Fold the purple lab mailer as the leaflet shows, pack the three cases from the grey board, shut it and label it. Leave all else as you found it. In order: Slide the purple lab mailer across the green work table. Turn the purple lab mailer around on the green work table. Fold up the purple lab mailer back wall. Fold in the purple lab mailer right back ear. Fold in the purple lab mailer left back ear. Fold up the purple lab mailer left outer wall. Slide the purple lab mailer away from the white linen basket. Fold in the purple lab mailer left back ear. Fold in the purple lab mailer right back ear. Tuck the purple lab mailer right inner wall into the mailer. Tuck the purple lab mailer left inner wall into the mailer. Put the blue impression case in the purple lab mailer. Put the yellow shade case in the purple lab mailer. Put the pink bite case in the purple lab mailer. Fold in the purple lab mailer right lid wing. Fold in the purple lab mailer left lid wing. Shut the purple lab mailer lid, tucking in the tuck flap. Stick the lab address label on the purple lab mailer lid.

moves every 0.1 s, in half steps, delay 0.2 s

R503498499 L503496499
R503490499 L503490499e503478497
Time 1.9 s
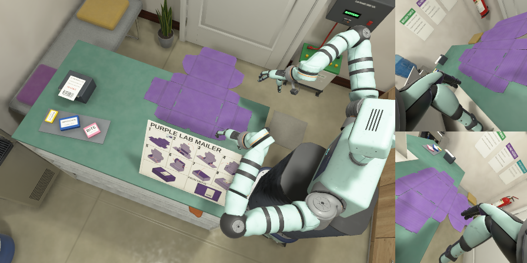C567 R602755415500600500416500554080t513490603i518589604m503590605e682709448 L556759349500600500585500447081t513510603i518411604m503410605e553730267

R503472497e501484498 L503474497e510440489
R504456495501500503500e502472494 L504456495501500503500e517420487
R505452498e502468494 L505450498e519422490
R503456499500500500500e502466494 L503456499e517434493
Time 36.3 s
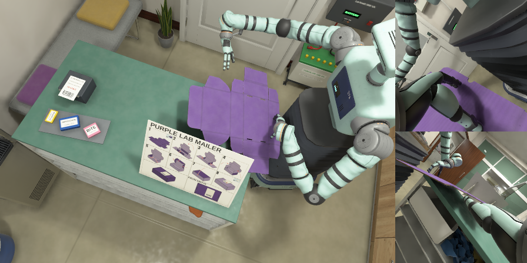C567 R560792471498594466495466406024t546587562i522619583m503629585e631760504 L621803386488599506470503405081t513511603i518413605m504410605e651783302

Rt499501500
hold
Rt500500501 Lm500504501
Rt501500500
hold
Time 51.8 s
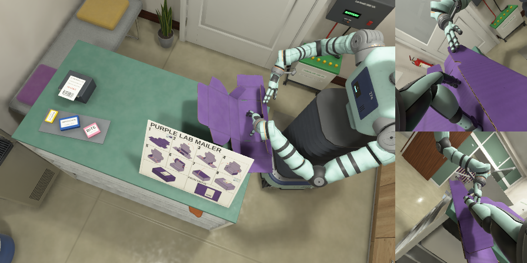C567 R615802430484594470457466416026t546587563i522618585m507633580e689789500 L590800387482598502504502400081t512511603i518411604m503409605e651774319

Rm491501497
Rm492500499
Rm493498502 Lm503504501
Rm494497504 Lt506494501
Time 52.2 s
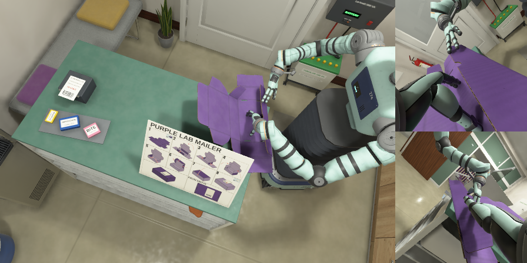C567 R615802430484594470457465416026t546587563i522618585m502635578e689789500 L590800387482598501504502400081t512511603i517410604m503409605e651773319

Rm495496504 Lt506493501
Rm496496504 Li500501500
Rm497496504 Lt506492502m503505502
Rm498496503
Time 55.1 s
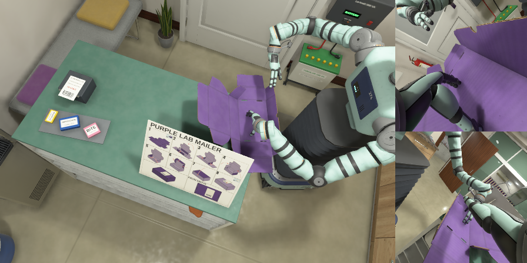C567 R612778443498598479493479403023t546587563i522618585m504629586e667764514 L590800387482598501504502400081t513512601i518412604m504409605e651773319

Li500507502
Lt505492502i500508502
Li500508502m502511502
Rt501500500 Li500508502
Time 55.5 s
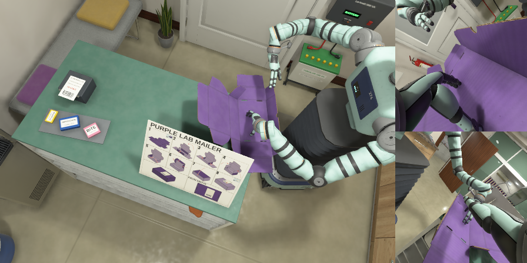C567 R612778442498598479493479403023t547587563i522618584m504629586e667764514 L590800387482598502504503400081t513512602i517415605m503410606e651774319

Rt512490506i499497503m500497503 Li500508502m502511501
Rt519468520i497487512m500487511 Li501509502
Rt508442534i496480515m500477516 Lt504492502
Rt477425537i497479513m500469515 Li501510502
Rt451428524i498483509m500475510 Lm501509501
Rt456453510m500484504 Lm501508501
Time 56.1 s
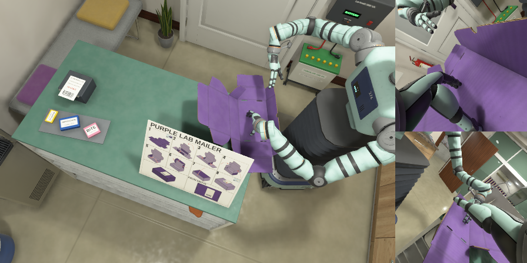C567 R612778442498598479493479403044t563550587i519602598m504612599e667764514 L590800387482598502504503400081t513512602i517415605m504412606e651774319

Rt473475499m500492501 Li501510502
Rt490490497 Lm501507501
Rt495496498 Li501511502m501506501
Rt497498499 Li502511502
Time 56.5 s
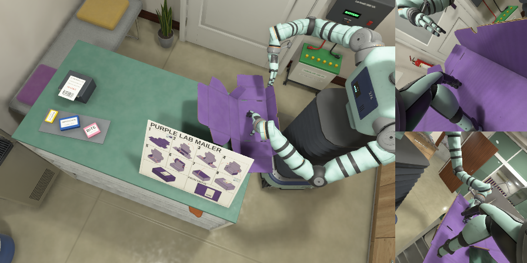C567 R612778442498598479493479403080t517492604i518589604m504591605e667764514 L590800387482598502504503400081t513512602i517415605m504413606e651774319

Lm501505501
hold
Lm501504500
Lt504493501
Lm500503500
Lm500502501
Li502511502
Lt504494501m500501501
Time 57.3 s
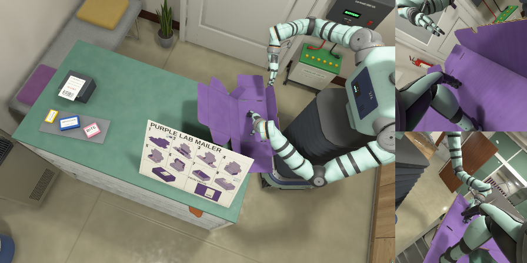C567 R612778442498598479493479403080t513489603i518589604m504590605e667764514 L590800387482598502504502400081t513511602i517415605m504413605e651773319

R488496493503498499500t500508501i500496501m500496500
R451492478509490499500i500495501m500495500 Lt504495501m500500501
R417490464515484501500t500510501i500492501m500492500
R406488460516482502500t500508500i500489500m500488500 Li503511502m499499500
R406486460516480502500t500510500i500488500m500488500 Lm499498500
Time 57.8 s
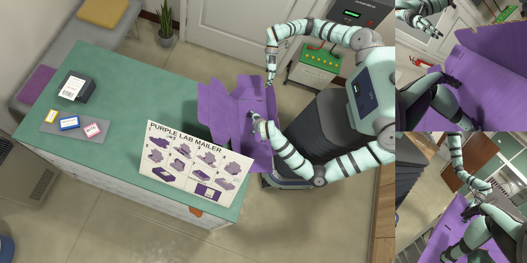C567 R605777439499599483498483401076t513496604i518585605m504586605e656760507 L590800387482598502504503400081t513510602i517415605m504413606e651773319

R404486459516482502500t500513500i500489500m500488500
R412492462516484502500t500514500i500489500m500488500 Lt504496500m499498500
R432504469514486503500t500507500i500489500m500488500 Lm500498500
R457518478509490503500t500504500i500496500m499495500
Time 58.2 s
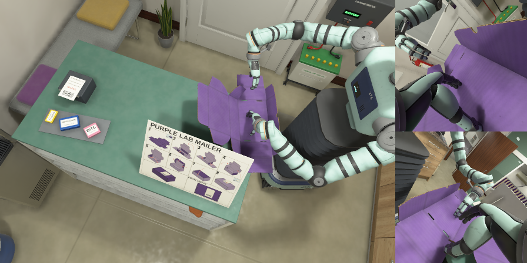C567 R584775431501600495512495401051t513508604i518571606m504572605e637749487 L590800387482598502504503400081t513510602i518415605m503412606e651773319

R480534491t500503500i500496500m499495500
R494544498i500497500 Lm500500499
R500540500t500503500m500497500
R502530501t500504500i500496500
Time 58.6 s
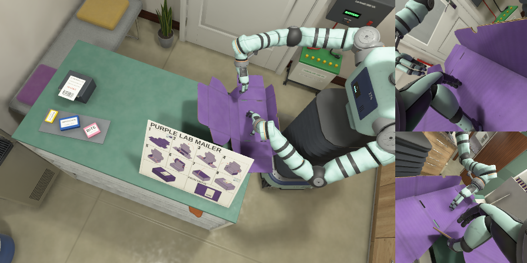C567 R576783427501600500518500402034t513515604i518563606m503562605e634749479 L590800387482598502504503400081t513510602i518415605m503410606e651773319

R501514498t500499500i500499500 Lt504495501i502511502
R501502496t500504500i500495500m500495500
R501498496t500504500
Ri500496500m500495500
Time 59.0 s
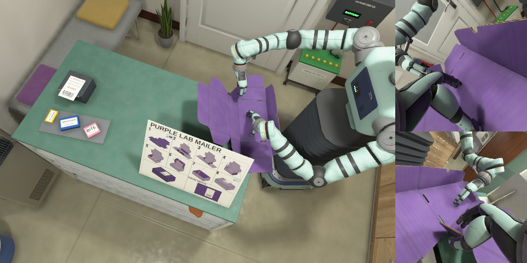C567 R576787427500600500518500402030t513517604i518560606m503561605e634751478 L590800387482598502504503400081t513510602i518415605m503410605e651773319

Rt500504500 Lt504495501
Rt500504500i500495500m500495500
Ri500494500m500495500
Rt500504500i500494500m500495500
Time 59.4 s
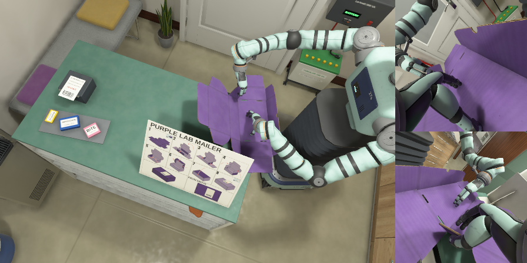C567 R576787426500600500518500402021t513522604i518555606m503555605e634751478 L590800387482598502504502400081t513510602i518415605m503410605e651773319

R501498498t500504500i500494500m500495500 Lt504494501
Rt500504500i500494500m500495500
Rt499504500i500494500m500495500
Rt499504500i500494499m500495500
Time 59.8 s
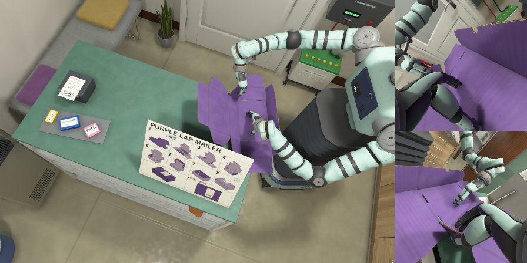C567 R576787426500600500518500402010t513526604i518548606m503549605e634751478 L590800387482598502504502400081t513510602i518415605m503410605e651773319

Rt500505500m500495500
Rt500505500
Rt501511496i499493497m500497498
Rt503523490i498484493m501492495
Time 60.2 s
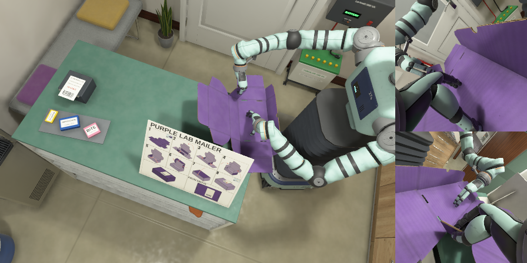C567 R577787426500600500518500402002t513529605i518543605m503544606e634751478 L590800387482598501504502400081t513510602i518415605m503410605e651773319

Rt505533481i497477487m501488492
Rt505531482
R499498502t504531482i497477486m500487492
Rm499487493
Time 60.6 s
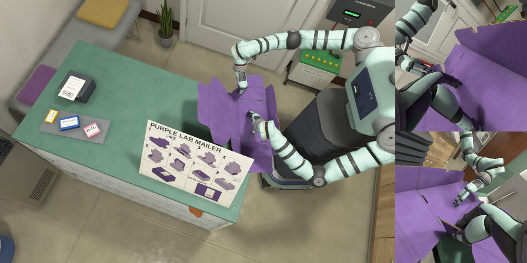C567 R576787426500600500518500402000t513532604i518542605m506544605e634751478 L590800387482598501504502400081t513510602i518415605m503410605e651773319

R499498502
hold
hold
hold
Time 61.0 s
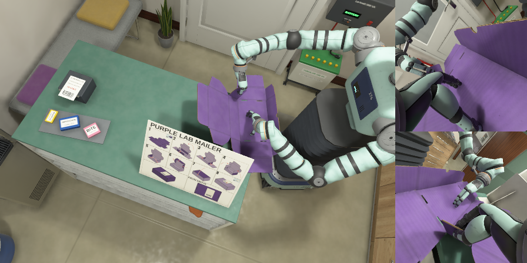C567 R577787426500600500518500402000t512532604i518541605m503544605e634751478 L590800387482598501504502400081t513510602i518414605m503410605e651773319

hold
R505498493502514505500
R508498484501528509500
R511498481500534511500
R514500479500534513500e523532523
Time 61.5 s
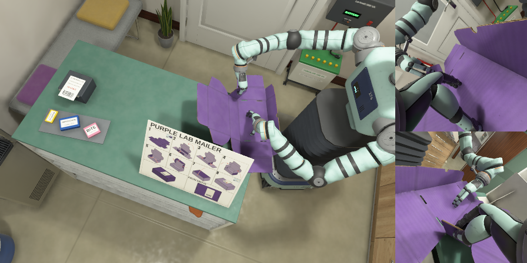C567 R577786425498600500511500401000t512532604i518541605m502543605e636754481 L590800387482598501504502400081t513510602i518414605m503410605e651773319

R518504479498532512500
R521508482497532509500
R523512485495532507500
R522514487495532507500
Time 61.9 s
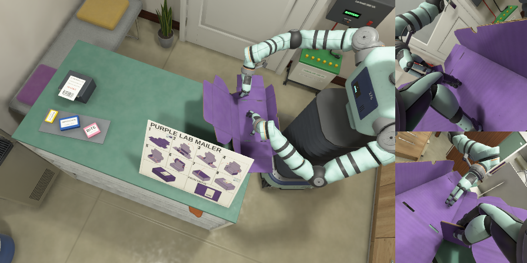C567 R580786420489599501486499401000t512532603i518541605m502543605e642760487 L590800387482598501504502400081t513510602i518415605m503410605e651773319

R520516486495532507500
R516518485494532504500
R511518487493530502500
R508518490494528500500
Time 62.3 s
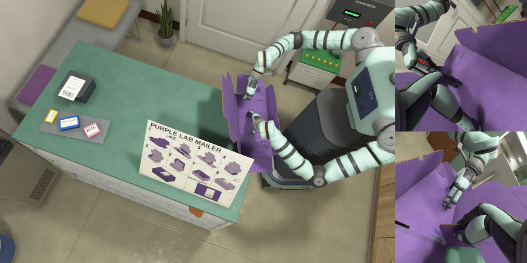C567 R585789417483599501462494408000t511533603i518541605m502543605e647766490 L590800387482598501504502400081t513510602i518415605m503410605e651773319

R504520489496526499500t507530483
R502522490496524499500
R500522494496520499500
R499522496496518499500
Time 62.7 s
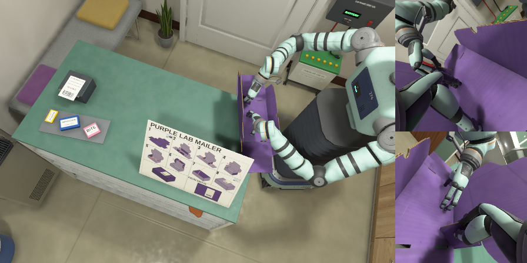C567 R586791415482598501443490418000t511533603i518541605m502543604e649770489 L590800387482598501504502400081t513510602i517415605m503410605e651773319

R497522497496514499500
R494520498497512497500
R494520498i497477487m502490495
hold
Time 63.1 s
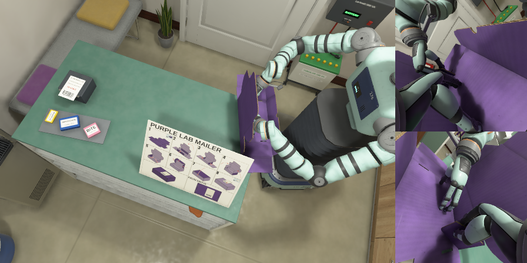C567 R586793414482598500434488426000t512533603i518541605m502542604e651773487 L591800387482598501504502400081t512510602i517415605m503410605e651773319

R496520501
hold
hold
hold
Li504512502
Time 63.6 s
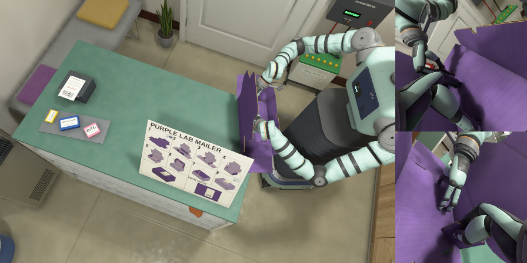C567 R586793414482598500432487427000t512532603i518541605m502542604e651773487 L591800387482598501505502400081t512509602i517415605m503410605e651773319

R496520501501500498500
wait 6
Lt505495501
hold
hold
Li504512502
hold
hold
L501514498e506510506
L497500497i505512502
L497486480499500497500t501486503i501511502m500506500
L498476446499500496500t498484502i498510500m500511500
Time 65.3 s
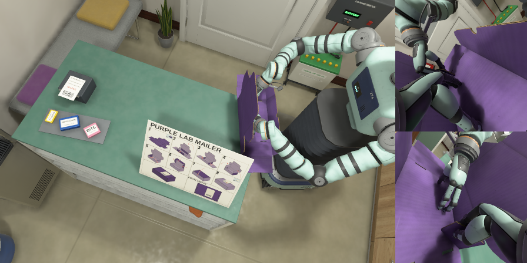C567 R586793414482598500432487427000t512532603i518541605m502542604e651773487 L591799387482598501504502400079t515506603i520419606m503410605e651774319

L503472422503494497500t497484501i497507499m500513500
L507474409511480500500t498489500m500513500
L510478412516472504500t499496500i499502499m500512500
L511484429517470506500m500508501e561524450
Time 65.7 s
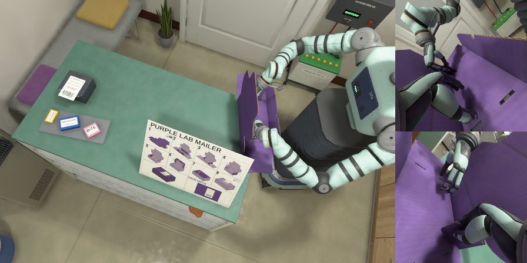C567 R586793413482598500432488427000t512532603i518540605m502542604e651773487 L592793369482598505515508401048t513489605i518431606m503425605e656772307

L508490443517468506500t501487498i500508499m500502500e560528464
L507494451515468505500t500499500i500502500m500501500e559526472
L506494453515470505500t500496500i500504500m500503500
L504494453517468506500t500505500i500499500m500504500
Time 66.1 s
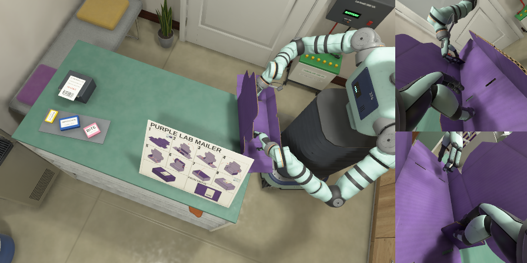C567 R586793413482598500432488427000t512532603i518540605m502542604e651773487 L594791358476596512534520408037t513482604i518435605m503430605e670777298

L499496455515468505500t500503500
L495500456512468507500i500499500
L490502458511466504500
L480504461509466503500
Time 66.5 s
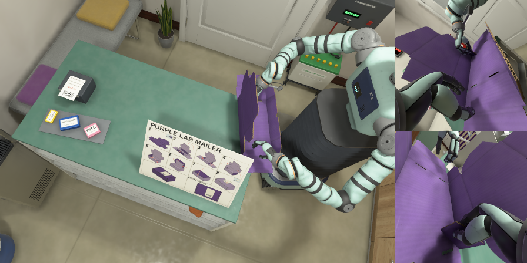C567 R586793413482598500432488427000t512532603i518540605m502542604e651773487 L595790347468593516554532422040t513486604i518435605m503434605e681782295

L463508467509466503500e508522524
L440514476508466501500e484522539
L428516499506472500500e463516548
L433516538503480499500e453514560
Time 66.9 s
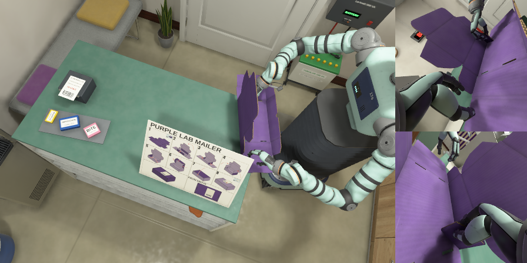C567 R586793413482598500432488427000t512532603i518540605m502542604e651773487 L587791339462591514571538442040t513487604i518434605m503434605e683786300

L459512555
R497518501 L501506543497502501500
L535502521497514501500
L549500507496524501500
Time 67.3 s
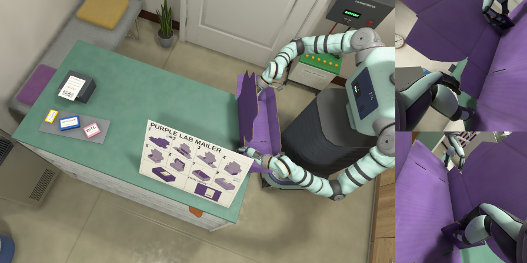C567 R586793413482598500432488427000t512532603i518540605m502542604e651773487 L579794347461591512576539448040t513487604i518434605m503434605e677789308

L551500506494530500500
L549500518494530500500
L537500520494524498500
L517500512498514499500
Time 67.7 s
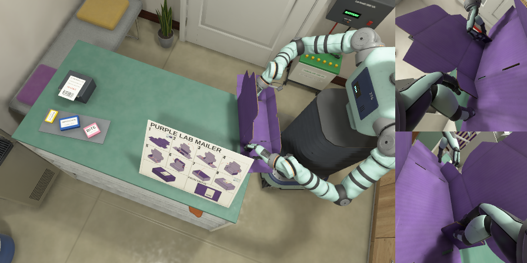C567 R586793413482598500432488427000t512532603i518540605m502542604e651773487 L590794350463592515563537432040t513487604i517434605m503434605e683787301

hold
Li501501500
Li501501501
L499498502
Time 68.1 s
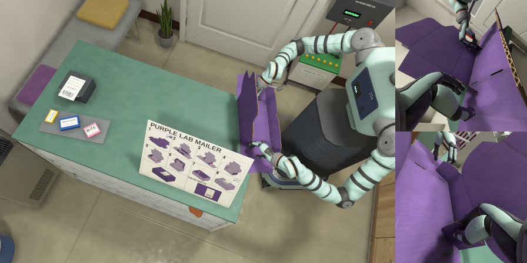C567 R586793413482598500432488428000t512532603i518541605m502541604e651773487 L593794351464592517559536428040t513487604i517434605m503434605e683787300

R499516502
R499512502 Li501500500
R499508502 L501498504
R499506502 L502498507498504499500
L506498513498508499500
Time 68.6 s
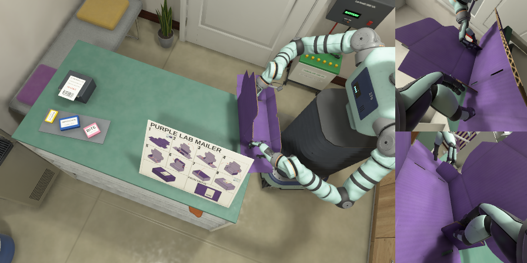C567 R586793413482598500432488428000t512532603i518541605m502541604e650773487 L592794352465592517559536428040t513487604i518436606m503434605e683787300

L510498520497510501500e495502509
L510498525496512501500i501499499
L508498526496512499500
L506498519498508499500
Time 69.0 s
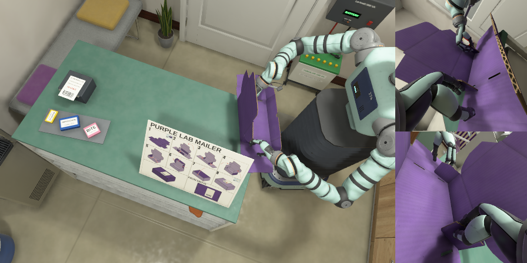C567 R586793413482598500432488427000t512532603i518541605m502542604e650773487 L594794356466593517553534422040t513487604i518435605m503434605e682786301

L503498510i500498500
hold
R499510502
R499512502
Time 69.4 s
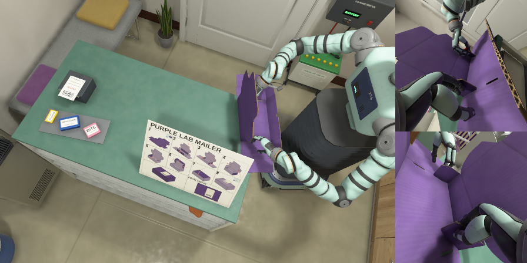C567 R586793413482598500432488427000t512532603i518541605m502542604e650773487 L595794358467593518551534421040t513487604i518435605m503434605e681786301

R501518503
R501520503 L500498494
L500498481
L509490463500496500500
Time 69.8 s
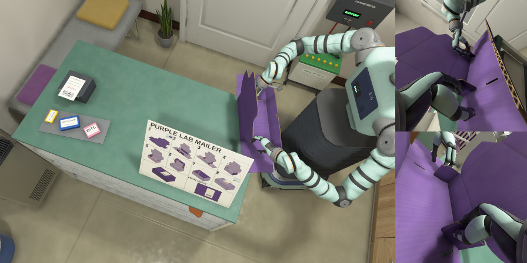C567 R586793413482598500432487428000t512532603i518541605m502542604e651773487 L595794357467593518551534421040t513487604i518434605m503434605e681786301

L527472444502492501500i500501500
L530466447502492501500
L516480474
hold
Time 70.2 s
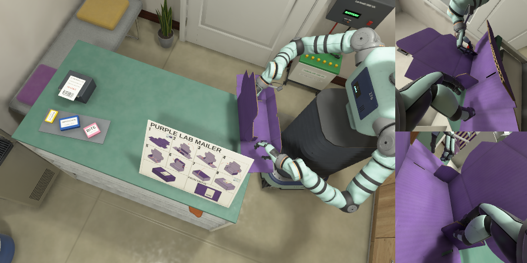C567 R586793413482598500432488428000t512532603i518541605m502542604e651773487 L600790347465592517555535424040t513487604i518434605m503434605e687783293

hold
hold
hold
hold
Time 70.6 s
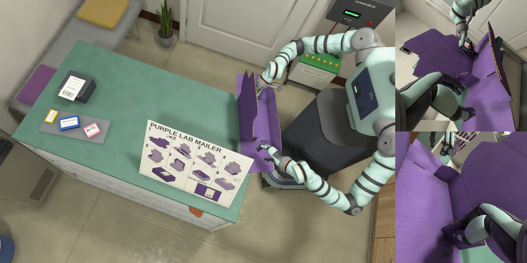C567 R586793413482598500432488428000t512532603i518541605m502542604e651773487 L600789346466592517555535424040t513487604i518434605m503434605e688783293

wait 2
L536482519506496494500t500502500i500498500m500498500e520506499
L576466536513494488500t500503500i500497500m500497500e536506494
L589464541513494488500t500504500i500496500m500496500e542504490
L585468541513494488500m500498500e537504492
L558488534510496489500t500503500i500497500m500498500
